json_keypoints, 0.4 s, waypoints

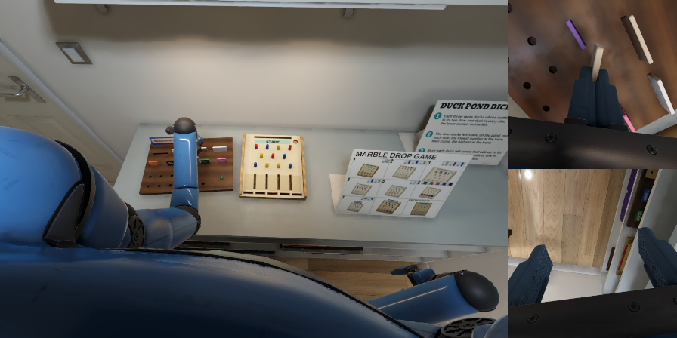R 235 -438 127, 0 0 -100, 82 58 0, 94. L 505 430 111, 12 18 -98, 94 -35 5, 5. Base. Camera 94 20 876, 48 15 -87, 30 -95 0
{"right": {"points": [235.3, -438.0, 247.1, 188.8, -470.7, 127.0, 281.9, -404.9, 127.2]}, "left": {"points": [490.7, 407.8, 227.8, 516.8, 425.3, 111.3, 493.6, 433.9, 110.0]}, "base": [0.0, 0.0, 0.000]}

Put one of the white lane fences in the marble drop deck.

{"right": {"points": [235.2, -438.1, 247.1, 188.8, -470.7, 126.9, 281.8, -404.9, 127.2]}, "left": {"points": [481.8, 275.1, 233.0, 509.6, 282.3, 116.0, 495.5, 297.2, 115.4]}, "base": [-0.1, 0.0, 0.000]}
